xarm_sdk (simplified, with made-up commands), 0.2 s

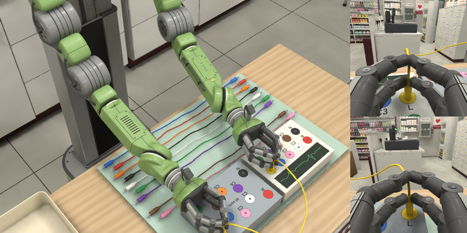R 807 -203 109, 100 0 0, 0 -100 0, 0, tips 18 -3 145, 18 7 146, -18 9 146, -18 -8 146. L 764 36 110, 98 -22 0, -22 -98 1, 0, tips 18 5 145, 18 -5 145, -18 -8 146, -18 8 146. Base. Camera 1128 -628 1082, -50 44 -75, 67 75 -1
right.set_servo_cartesian([806.7, -202.5, 109.4, 140.7, -90.0, 39.1])
right.set_gripper_position(0)
right.move_thumb(18.4, -3.0, 145.4)
right.move_index(18.4, 6.6, 145.5)
right.move_middle(-18.4, 9.3, 146.4)
right.move_ring(-18.4, -8.2, 146.2)
left.set_servo_cartesian([764.0, 36.0, 110.2, 76.2, -89.7, 91.2])
left.set_gripper_position(0)
left.move_thumb(18.2, 4.7, 145.5)
left.move_index(18.4, -4.9, 145.5)
left.move_middle(-18.4, -8.2, 146.2)
left.move_ring(-18.4, 8.4, 146.5)
base.move(0.0, 0.0, 0.0)

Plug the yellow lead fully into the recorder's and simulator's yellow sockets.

right.set_servo_cartesian([807.1, -202.1, 107.3, 192.9, -90.0, -13.1])
right.move_thumb(18.4, -9.5, 144.9)
right.move_index(18.4, 8.1, 144.1)
right.move_middle(-18.4, 8.3, 144.0)
right.move_ring(-18.4, -8.3, 144.2)
left.set_servo_cartesian([764.6, 36.5, 108.0, 133.9, -89.7, 33.4])
left.move_thumb(18.2, 9.7, 144.9)
left.move_index(18.4, -8.0, 144.5)
left.move_middle(-18.4, -8.2, 144.2)
left.move_ring(-18.4, 7.9, 144.5)
